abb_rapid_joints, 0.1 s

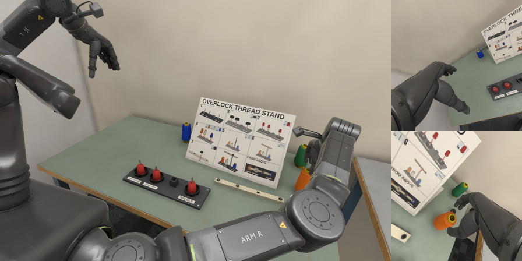R joints 106 57 -70 43 85 -69 -17, 662 -575 869, 0 0 -100, 100 0 0, 59, tips 15 10 125, 23 84 126, 6 84 126, -10 41 66, -22 39 60. L joints 149 29 -80 78 -86 104 -129, 517 134 1180, 0 0 -100, -100 0 0, 96, tips 15 12 123, 21 -106 124, 4 -106 125, -13 -107 122, -28 -104 102. Torso joints 124. Base. Camera -48 -371 1333, 84 28 -47, 32 -95 1
T_ROB_R: MoveAbsJ [106.2,57.3,-70.1,42.9,85.2,-68.6,-16.8], vmax, fine, tool0;
T_ROB_R: g_MoveTo 59.0;
T_ROB_R: Set_thumb [14.7,9.8,124.7];
T_ROB_R: Set_index [23.4,83.6,125.7];
T_ROB_R: Set_middle [6.3,84.0,125.7];
T_ROB_R: Set_ring [-10.0,40.5,66.0];
T_ROB_R: Set_little [-21.7,39.4,59.5];
T_ROB_L: MoveAbsJ [149.4,28.8,-80.4,78.3,-86.3,104.2,-129.5], vmax, fine, tool0;
T_ROB_L: g_MoveTo 96.0;
T_ROB_L: Set_thumb [15.1,12.0,123.1];
T_ROB_L: Set_index [21.1,-105.7,124.2];
T_ROB_L: Set_middle [4.0,-106.2,125.3];
T_ROB_L: Set_ring [-12.5,-106.9,121.5];
T_ROB_L: Set_little [-28.1,-104.4,102.2];
Set_torso [124.2];
Set_base [0.0,0.0,0.0];

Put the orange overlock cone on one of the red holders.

T_ROB_R: MoveAbsJ [103.1,57.9,-69.6,44.0,85.7,-66.2,-16.7], vmax, fine, tool0;
T_ROB_R: g_MoveTo 49.9;
T_ROB_R: Set_thumb [14.7,15.8,124.7];
T_ROB_R: Set_index [23.4,79.6,125.7];
T_ROB_R: Set_middle [6.3,79.0,125.7];
T_ROB_R: Set_ring [-10.0,40.5,66.1];
T_ROB_R: Set_little [-21.4,39.4,59.6];
